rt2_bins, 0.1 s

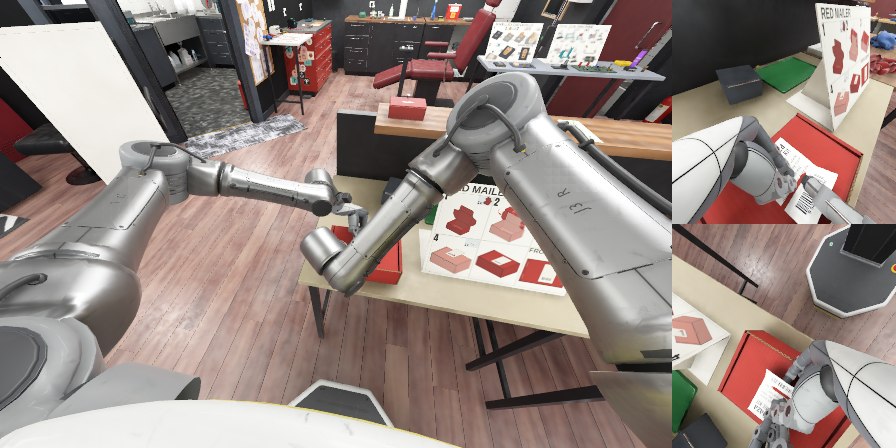R 530 5 116, 91 -23 -35, -40 -18 -90, 16, tips 16 32 134, 16 81 135, 7 47 80, -11 43 71. L 576 6 90, -51 -33 -79, -80 53 29, 0, tips 16 -37 135, 20 -49 134, 7 -47 74, -11 -45 66. Base. Head 10 48. Camera 133 15 659, 66 12 -75, 17 -98 0

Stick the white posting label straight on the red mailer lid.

0 127 128 128 128 128 128 215 128 128 128 128 128 128 128 128 128 128 128 128 128 128 128 128 128 128 255 128 129 128 128 128 128 128 128 128 128 128 128 128 128 128 128 128
